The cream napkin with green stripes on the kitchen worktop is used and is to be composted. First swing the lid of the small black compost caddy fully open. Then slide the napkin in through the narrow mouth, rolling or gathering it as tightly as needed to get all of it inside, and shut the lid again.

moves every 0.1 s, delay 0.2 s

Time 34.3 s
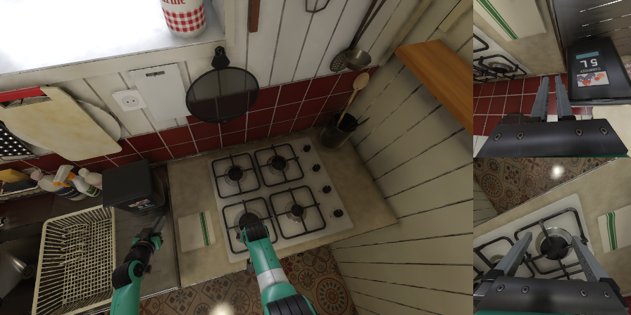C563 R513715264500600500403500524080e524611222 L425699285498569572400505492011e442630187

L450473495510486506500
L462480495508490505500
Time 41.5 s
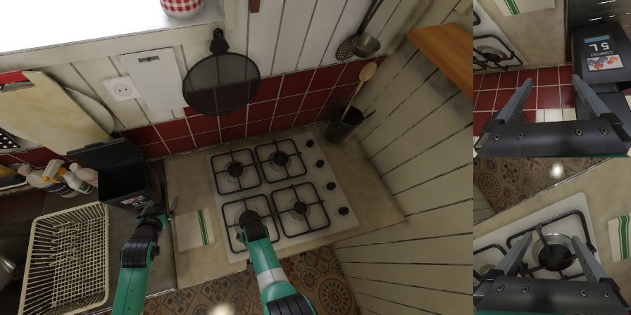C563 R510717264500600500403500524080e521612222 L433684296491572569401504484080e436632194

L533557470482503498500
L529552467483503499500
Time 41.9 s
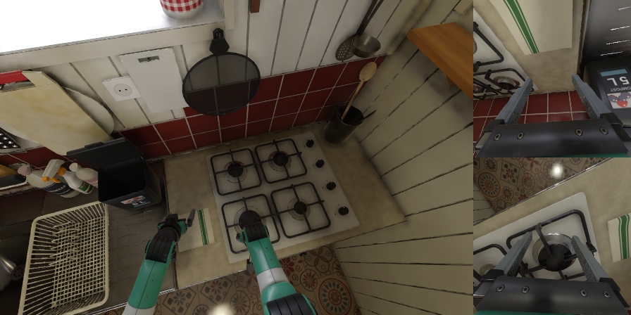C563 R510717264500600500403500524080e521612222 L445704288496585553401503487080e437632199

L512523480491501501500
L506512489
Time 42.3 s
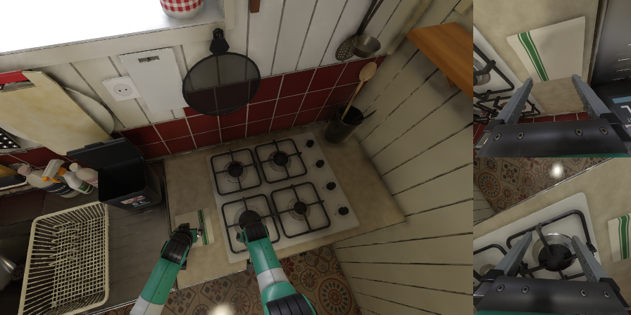C563 R510717264500600500403500524080e521612222 L452717279496592539401501489080e439632203

hold
L499506501499501500500
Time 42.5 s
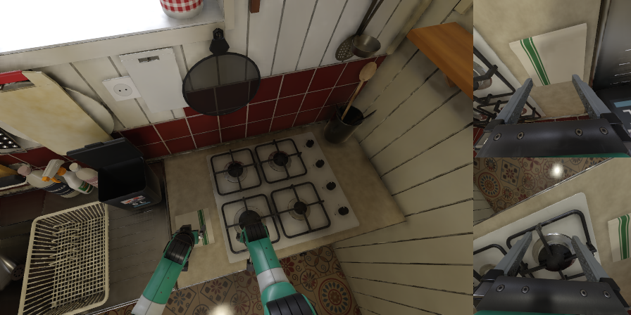C563 R510717264500600500403500524080e521612222 L452718278496593538401500489080e439632203

L498513501497501500500
L496522502496500500500
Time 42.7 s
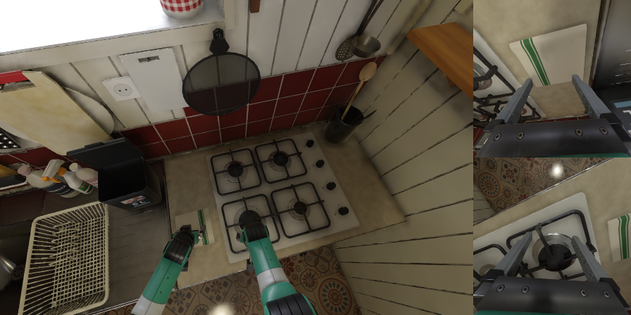C563 R510717264500600500403500524080e521612222 L452718277496593538401500489080e439632203

L495527502494500499500
L496526502
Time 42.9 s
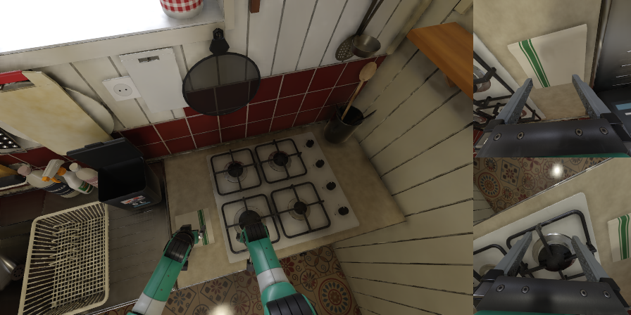C563 R510717264500600500403500524080e521612222 L452720278496593536401500490080e439632205

L497521501496500500500
L499515500498500500500
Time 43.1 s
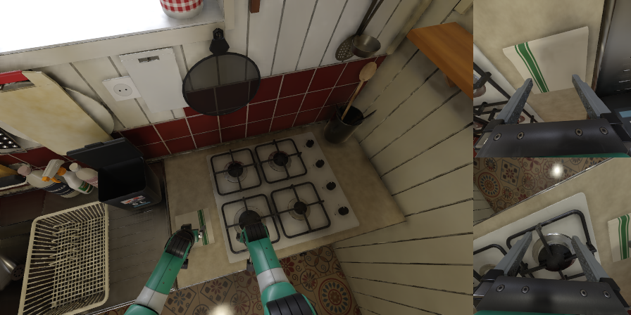C563 R510717264500600500403500524080e521612222 L451725278497594533401500489080e440631209

L499512500
L500507500
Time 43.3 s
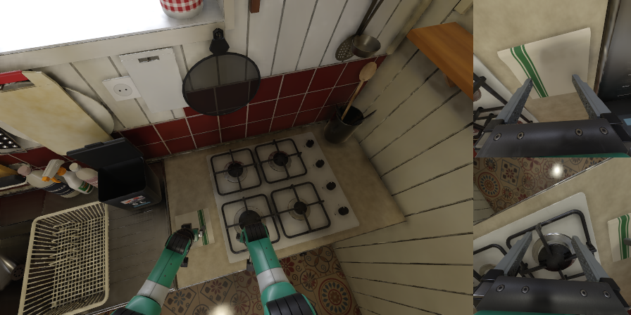C563 R510717264500600500403500524080e521612222 L451729278497595531401500489080e441630214

hold
hold
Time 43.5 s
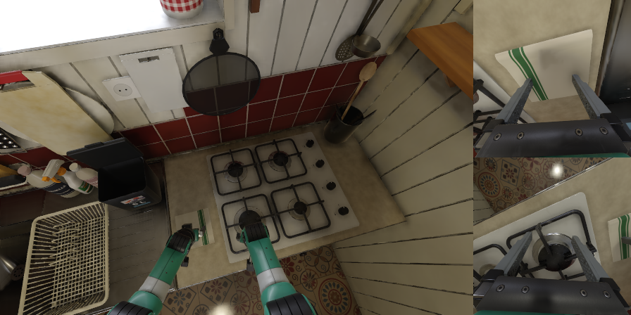C563 R510717264500600500403500524080e521612222 L450731278497595531401500489080e442629217

hold
hold
L500502499
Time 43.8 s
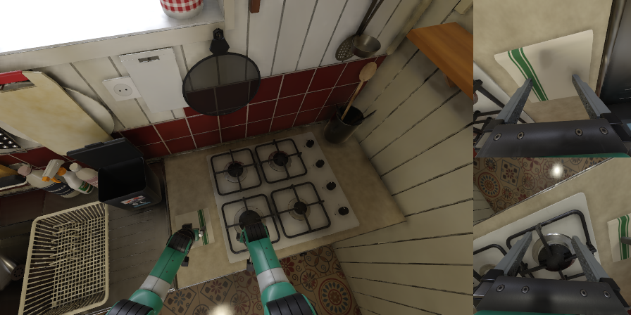C563 R510717264500600500403500524080e521612222 L451731279497595531401500489080e442629218

hold
hold
R500500500
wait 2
L500502499500500500490
hold
L500502499500500500490
L500502498499500500490
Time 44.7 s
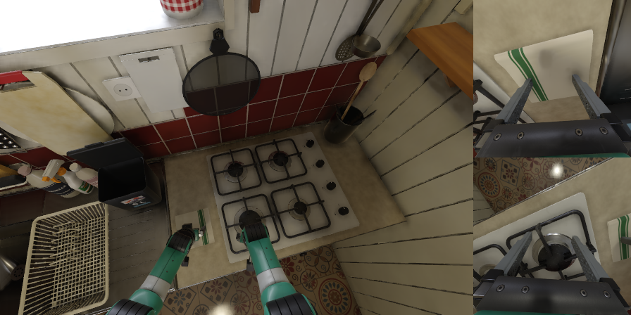C563 R510717264500600500403500524080e521612222 L451731279497595531401500489080e442629218

L500502498499500500490
L500502498499500500490
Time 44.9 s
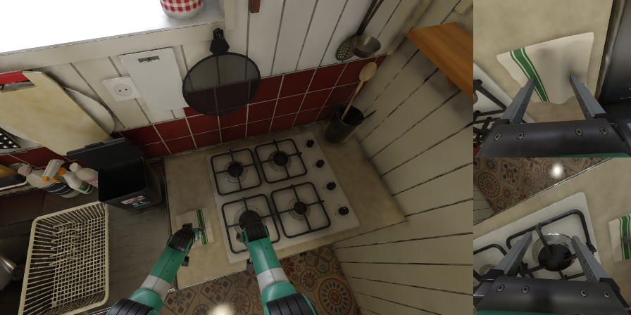C563 R510717264500600500403500524080e521612222 L451731279497595531401500490065e442629218

L499502498500500500490
L499503498500500500490
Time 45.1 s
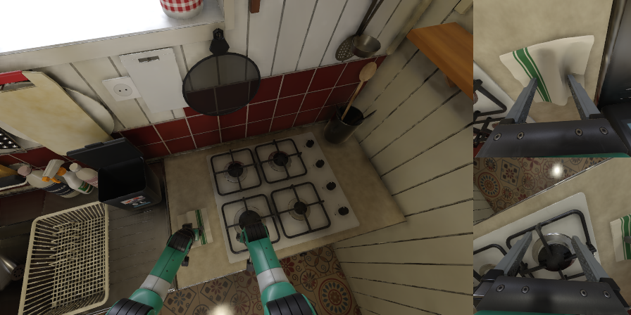C563 R510717264500600500403500524080e521612222 L451731279497595531401500490056e442629218

L499502498500500500490
L500502498499500500490
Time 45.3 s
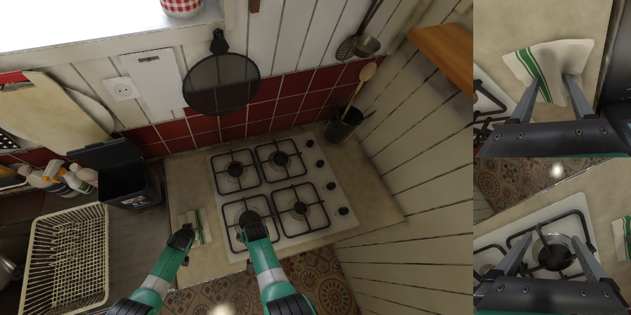C563 R510717264500600500403500524080e521612222 L451731279497595531401500490046e442629218

L500502497499500500490
L500502497499500500490
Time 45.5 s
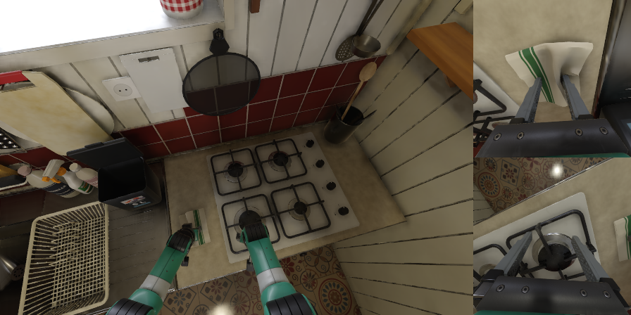C563 R510717264500600500403500524080e521612222 L450731279497595531401500490036e442629218

L500503498500500500490
L500502498500500500490
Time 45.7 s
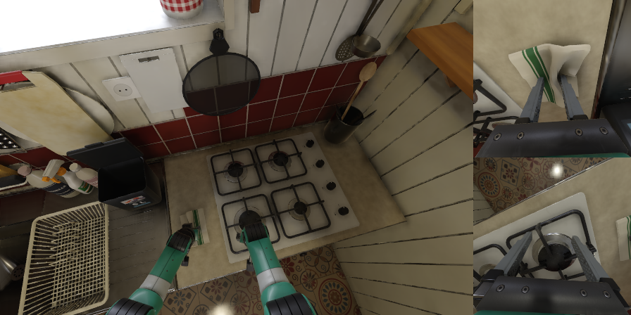C563 R510717264500600500403500524080e521612222 L451731279497595531401500490027e442629218

L500502498500500500490
L500503497499500500491
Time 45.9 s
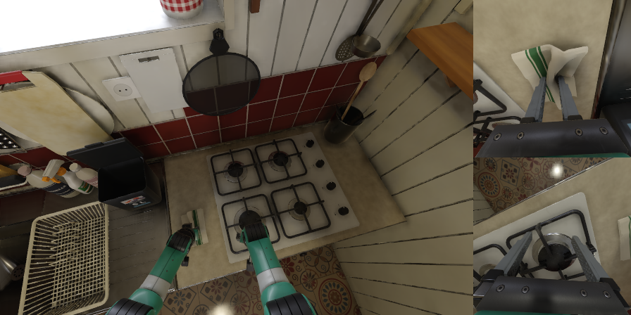C563 R510717264500600500403500524080e521612222 L451731279497595531401500490017e442629218

L500502498499500500494
hold
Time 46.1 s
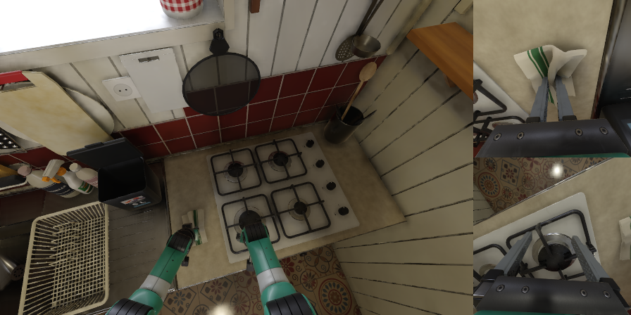C563 R510717264500600500403500524080e521612222 L451731279497595531401500490007e442629218

hold
hold
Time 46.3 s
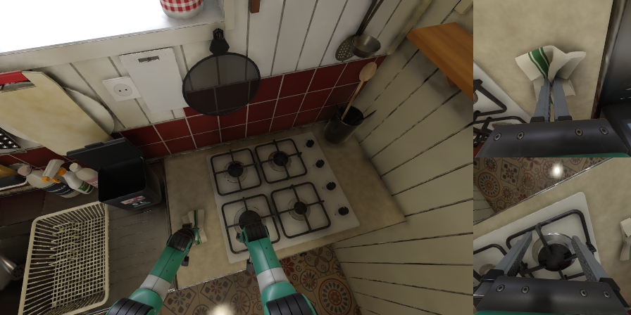C563 R510717264500600500403500524080e521612222 L451731279497595531401500490004e442629218

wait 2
L500496500502500500500
L500490501503500501500
L500478502506500501495
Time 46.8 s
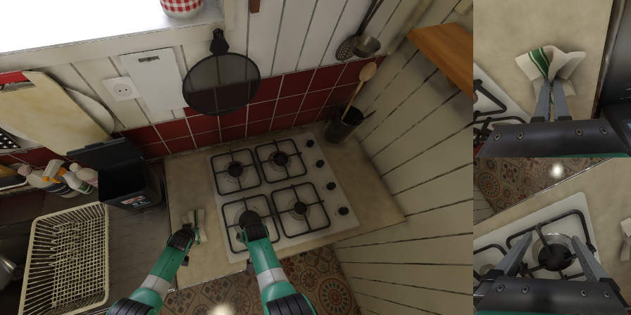C563 R510717264500600500403500524080e521612222 L451731279497595531401500490004e442629218

L500466504508500501500
L497459506511500500500
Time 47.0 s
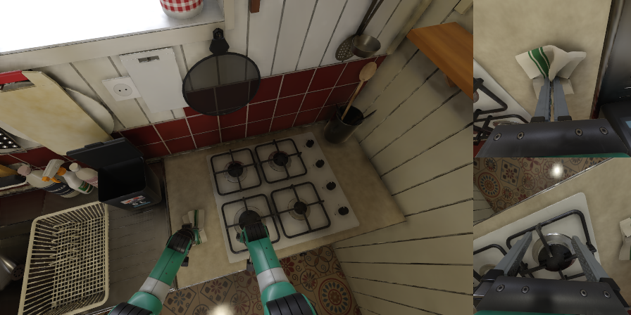C563 R510717264500600500403500524080e521612222 L451729279496595532401500490004e442629216

L493455510512499500500
L485452520514498500500
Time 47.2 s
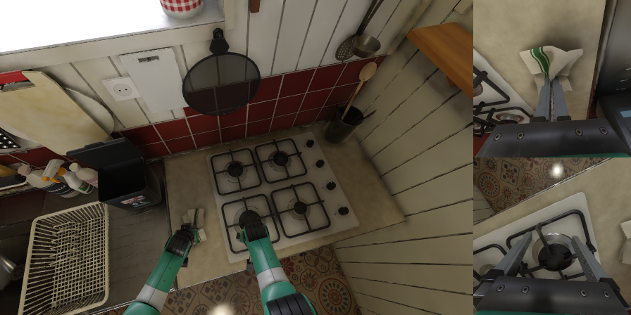C563 R510717264500600500403500524080e521612222 L451723280496593537401500490003e440631210

L478448528516497500500
L472445531518497500500
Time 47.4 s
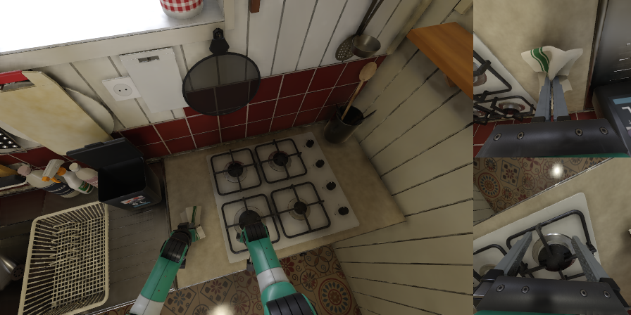C563 R510717264500600500403500524080e521612223 L449716281496590543401501489003e439632204

L468443530519497500500
L466442527519497502500
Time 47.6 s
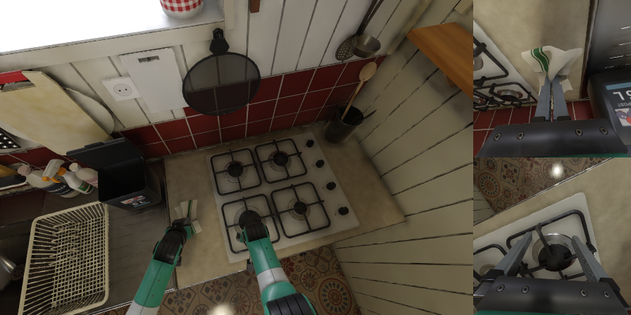C563 R510717264500600500403500524080e521612223 L446707286496586551401502488003e437632200

L464441524518496503500
L463441520518496504500
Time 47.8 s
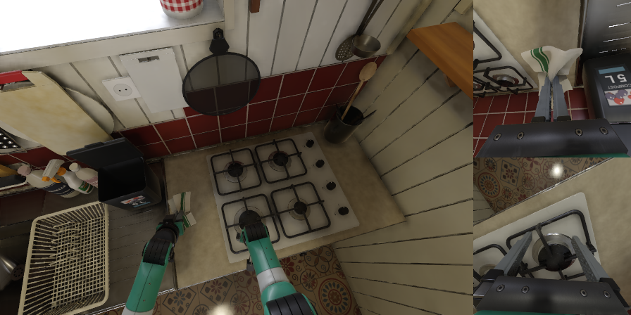C563 R510717264500600500403500524080e521612223 L441698291495580560401504487003e437632197

L461442517517495505500
L457444518517495505500
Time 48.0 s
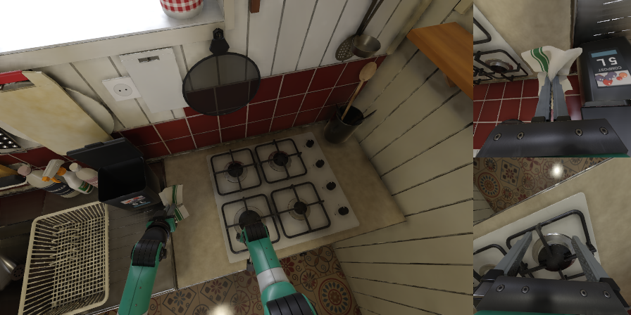C563 R510717264500600500403500524080e521612223 L435688295493574567401504485003e436632194

L454448520516495506500
L450456524514495505500
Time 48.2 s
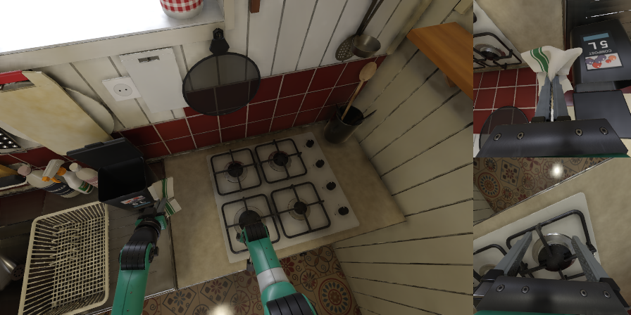C563 R510717264500600500403500524080e521612223 L428678298489567574401503483003e436632192

L447466528512494505500
L443477531509494504500
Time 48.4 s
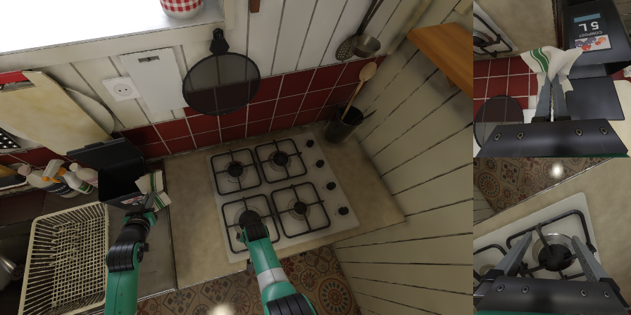C563 R510717264500600500403500524080e521612223 L421670301486559579402502481003e437632192

L441485532507494503500
L442490529506494502500
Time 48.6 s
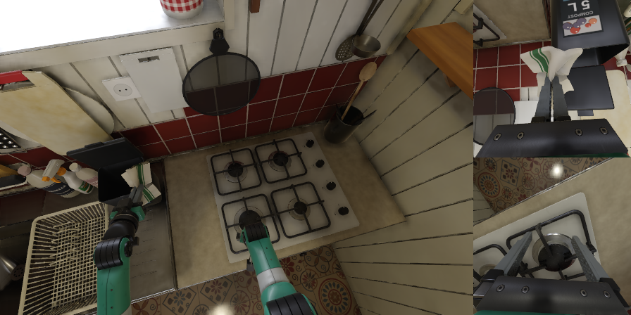C563 R510717264500600500403500524080e521612223 L412664306482553583402501478003e437632194

L447492523505494502500
L458493516504495502500
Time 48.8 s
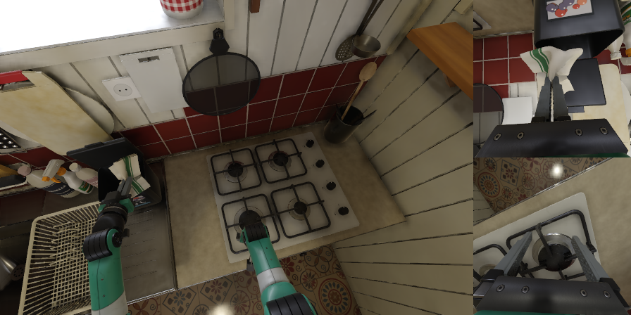C563 R510717264500600500403500524080e521612222 L402662312478550584403500475003e435632200

L471495510
L484497505501498501500
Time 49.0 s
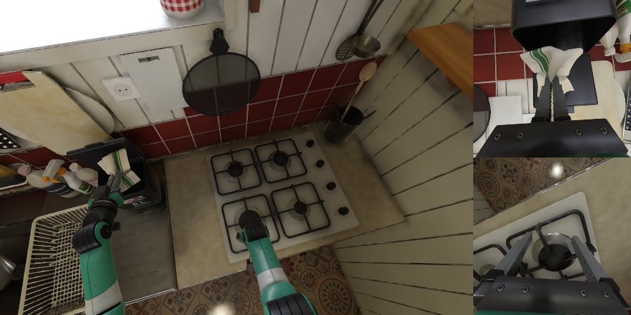C563 R510717264500600500403500524080e521612222 L393660316475547585404500472003e433631206

hold
hold
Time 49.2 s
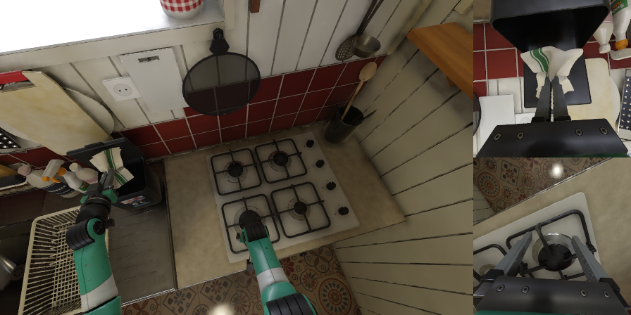C563 R510717264500600500403500524080e521612222 L389660317473546585405500470003e431631209

hold
hold
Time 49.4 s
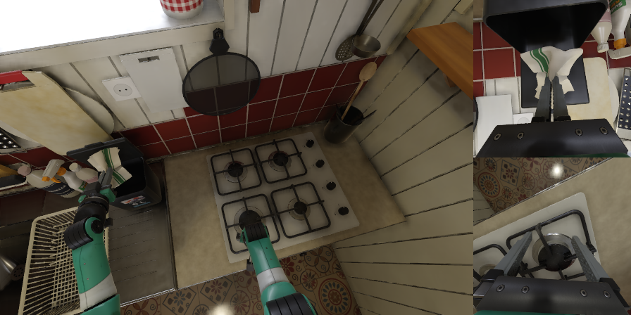C563 R510717264500600500403500524080e521612222 L388659317473545585405500470003e430631210

hold
L500506501498500499500
L500512501496500498500
L500524503492499497500
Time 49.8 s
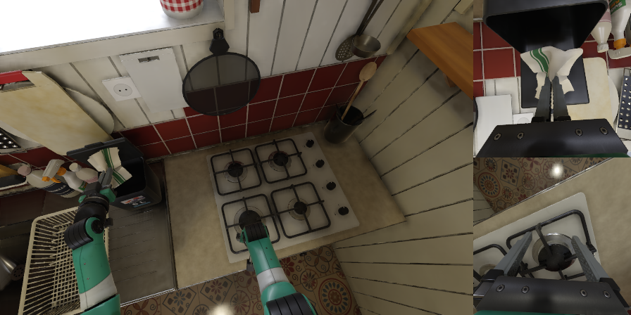C563 R510717264500600500403500524080e521612223 L388659317473545585405500470003e430631210

L499535503489499496500
L499544504486499496500
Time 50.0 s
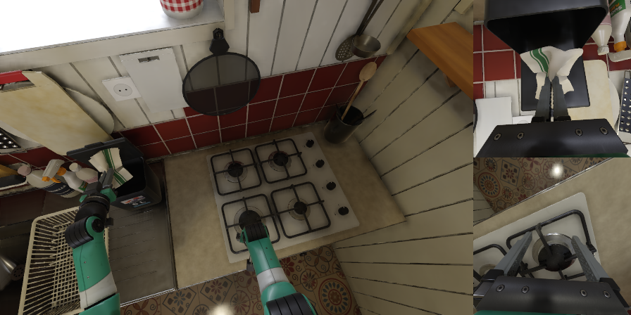C563 R510717264500600500403500524080e521612223 L388662318473548584405500470003e430631210

L499548504485500495500
L499546504485500495500
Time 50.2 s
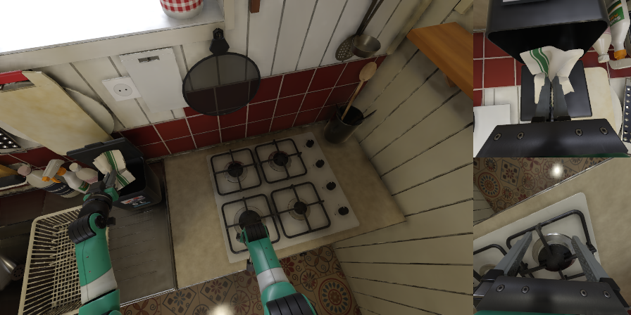C563 R510717264500600500403500524080e521612222 L387668318474554580405500469003e429630212

L499544503487500495500
L499541502488500496500
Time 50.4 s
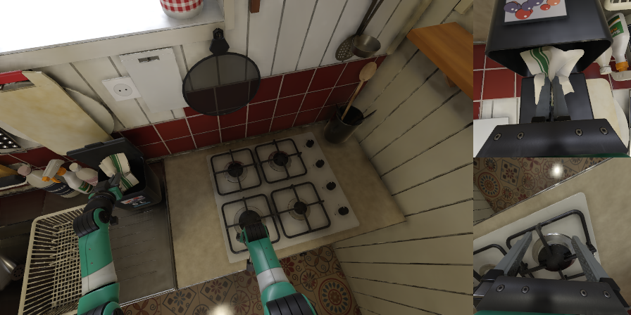C563 R510717264500600500403500524080e521612222 L387676319475561575405500469003e427629216

L500539501488500496500
L500531501490500497500
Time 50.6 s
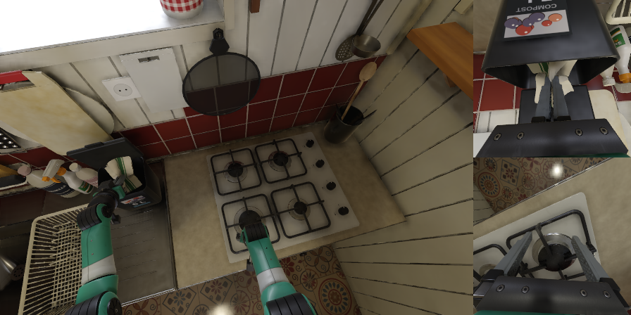C563 R510717264500600500403500524080e521612222 L387683320477567571405500469003e425627221

L500523501493500498500
L500513500496500499500
